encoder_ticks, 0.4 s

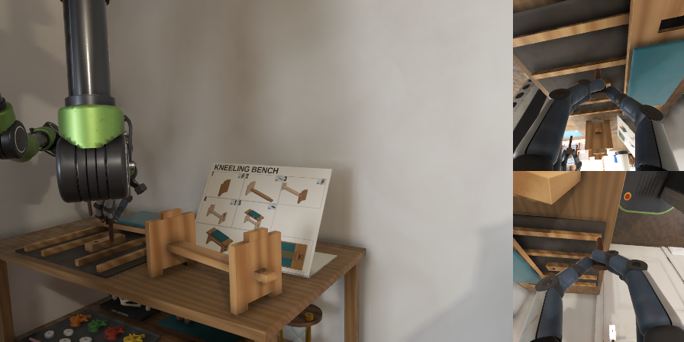R joints -49 -17 117 -17 -55 -129, 334 75 908, 1 36 -93, -99 -15 -7, 9, tips 0 -17 145, 12 -1 143, -12 19 147. L joints 39 17 78 45 -81 130, 529 447 896, 0 -31 -95, 96 -25 8, 10, tips 0 18 145, 12 0 143, -12 -17 147. Torso joints 717. Base. Camera -382 -838 1169, 83 54 -14, 54 -84 -2
1496,1856,3379,1857,1428,579,9,0,-17,145,12,-1,143,-12,19,147,2497,2244,2932,2565,1131,3524,10,0,18,145,12,0,143,-12,-17,147,717,0,0,2048

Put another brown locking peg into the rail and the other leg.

1502,1849,3384,1863,1433,574,0,0,-10,143,12,0,143,-12,6,143,2492,2238,2947,2561,1131,3531,0,0,13,143,12,1,143,-12,-9,145,717,-3,-21,2048
